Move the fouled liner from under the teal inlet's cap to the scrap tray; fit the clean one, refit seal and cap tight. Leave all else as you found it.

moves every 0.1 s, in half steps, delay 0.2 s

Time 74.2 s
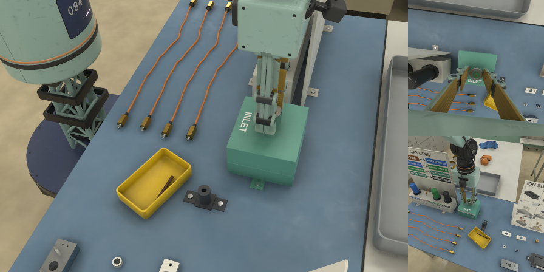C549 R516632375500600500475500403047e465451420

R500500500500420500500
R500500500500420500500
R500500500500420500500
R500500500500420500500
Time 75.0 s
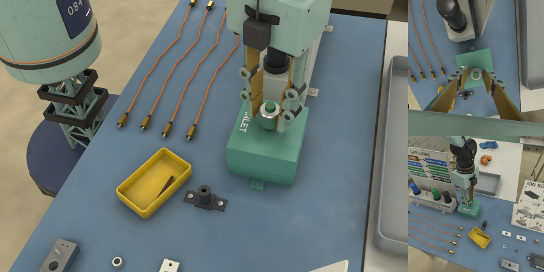C549 R516632375500600500584500446047e465451420

R500500500500422500500
R500500500500420500500
R500502500500420500500
R500500500500420500500
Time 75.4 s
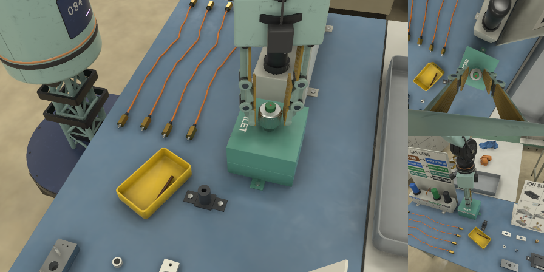C549 R516632375500600500600500505047e465451420

R500500500500422500500
R500500500500422500500
R500500500500420500500
R500500500500420500500
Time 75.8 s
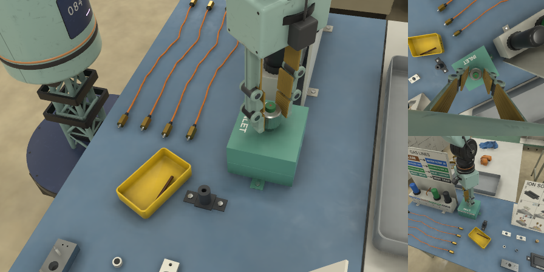C549 R516632375500600500578500562047e465451420

R500500500500420500500
R500500500500420500500
R500500500500422500500
R500500500500422500500
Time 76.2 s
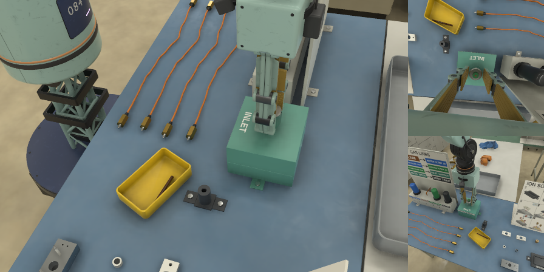C549 R516632375500600500527500596047e465451420

R500500500500420500500
R500500500500420500500
R500500500500420500500
R500500500500420500500
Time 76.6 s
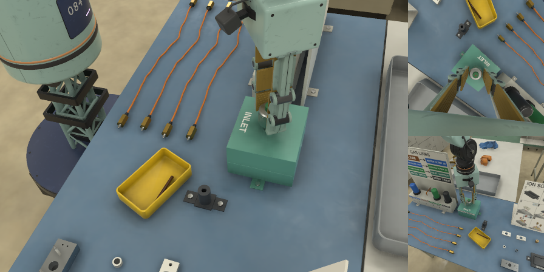C549 R516632375500600500466500594047e465451420

R500500500500422500500
R500500500500422500500
R500500500500420500500
R500500500500420500500
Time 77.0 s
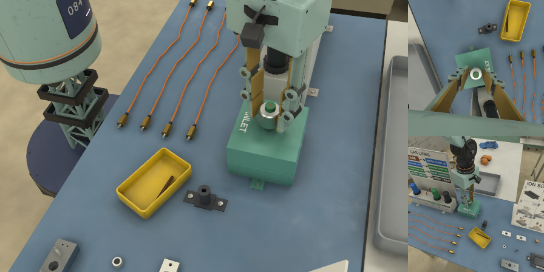C549 R516632375500600500418500557047e465451420

R500500500500420500500
R500500500500420500500
R500500500500420500500
R500500500500420500500
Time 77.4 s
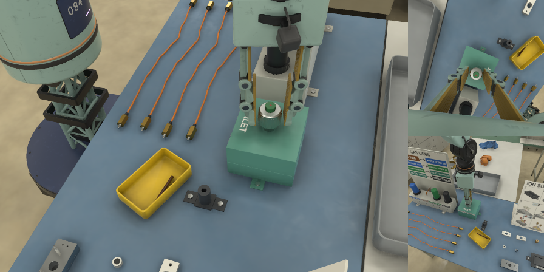C549 R516632375500600500400500505047e465451420

R500500500500436500500
R500500500500470500500
hold
hold
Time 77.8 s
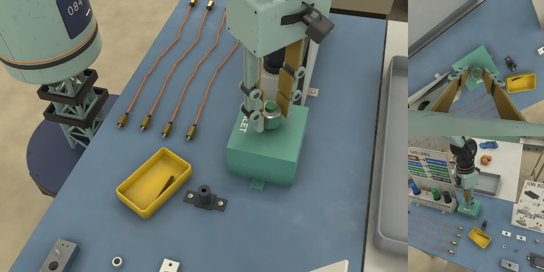C549 R516632375500600500418500443047e465451420

R500500500500500500460
R500500500500500500460
R500500500500500500460
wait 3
R500500500500500500460
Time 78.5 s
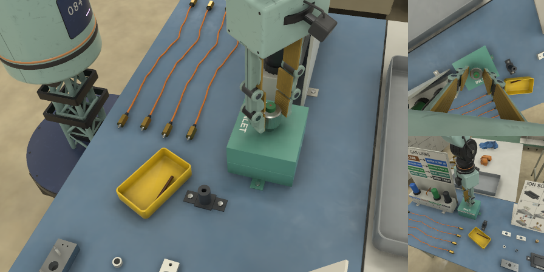C549 R516632375500600500419500441047e465451420

R500500500500500500490
R500500500500500500490
R500500500500500500490
hold
hold
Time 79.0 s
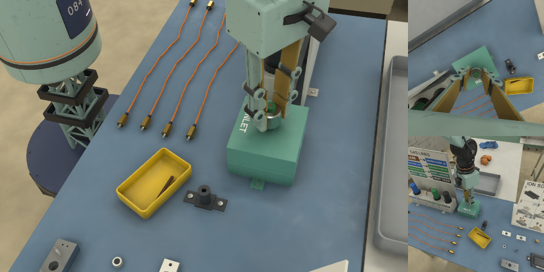C549 R516632375500600500419500441037e465451420

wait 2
R500500500500536500500
R500500500500570500500
R500500500500580500500
R500500500500580500500
R500500500500580500500
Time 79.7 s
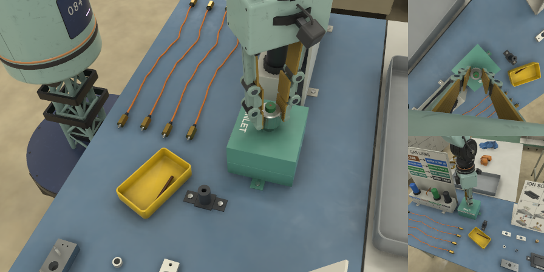C549 R516632375500600500404500472037e465451420

R500500500500578500500
R500500500500578500500
R500500500500580500500
R500500500500580500500
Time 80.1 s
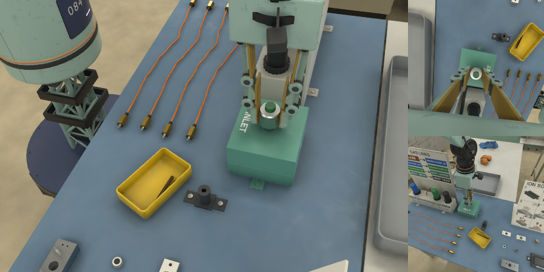C549 R516632375500600500403500526037e465451420

R500500500500580500500
R498500500500580500500
R498500500500580500500
R498500502500580500500
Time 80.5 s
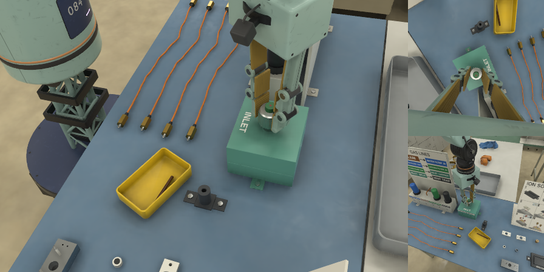C549 R516632375500600500443500582037e465451420

R498500502500580500500
R498500502500580500500
R498500502500580500500
R498500502500580500500
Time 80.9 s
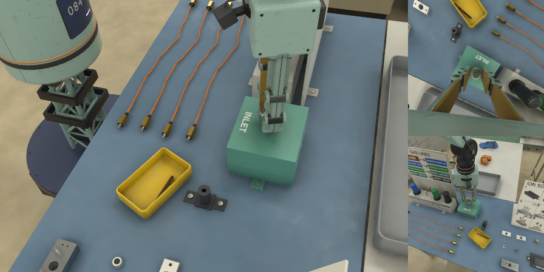C549 R516632375500600500502500600037e465451419

R498500502500578500500
R498500502500578500500
R500500502500580500500
R500500502502580500500
